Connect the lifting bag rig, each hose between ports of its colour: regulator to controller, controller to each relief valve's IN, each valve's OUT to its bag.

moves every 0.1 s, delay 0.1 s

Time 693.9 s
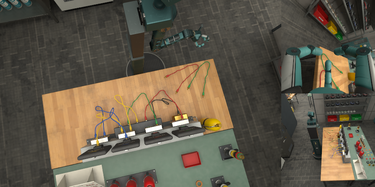C582 R644831411587537469487455411035t500474636i523513637m477513636e531824399

R500519500e500521500
R500519500e501521500
R500517500e502521500
R500512500e502517501
R500505500e501509500
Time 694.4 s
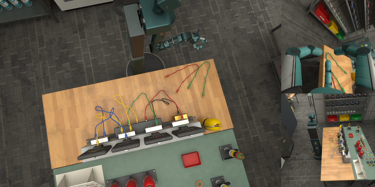C582 R644842411587537469487455411035t500474636i523513637m477513636e532836399

hold
hold
hold
hold
R494501491502506502500
R487501481505513503500
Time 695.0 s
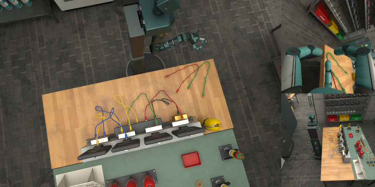C582 R644843411587537469487455411035t500474636i523513637m477513636e532838399

R480501473507519504500
R475501468508524504500
R472502466509526504500
R472503467510526504500
R472504468510527503500
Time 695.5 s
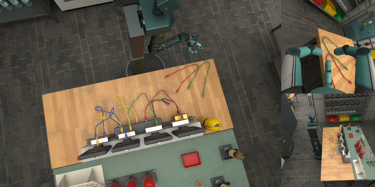C582 R633844395569549446459465416035t500474636i523513637m477513636e528838398

R472505469509527503500
R472505470508527503500
R471505470508528502500
R471504471507528502500
R470503472507527502500
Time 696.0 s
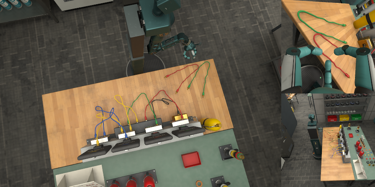C582 R616847378533563430423475441035t500474636i523513637m477513636e526837399

R469502473507527501500
R469502474506527501500
R469503475505528501500
R469503476505528501500
R470505478505527501500
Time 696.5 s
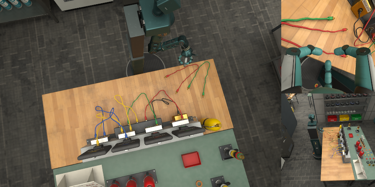C582 R598848363495572431404478484035t500474636i523513637m477513636e528838400

R470507479505527501500
R470509480505527501500
R471511481505528502500
R472514482505528502500
R474516483505526502500
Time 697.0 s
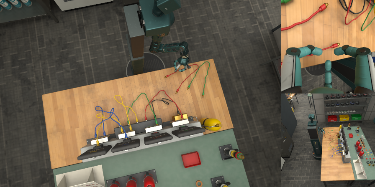C582 R580853352462578451409475532035t500474636i523513637m477513636e533838402

R479514487504521502500
R484510492503515501500
R492505496501508500500
R498501499
hold
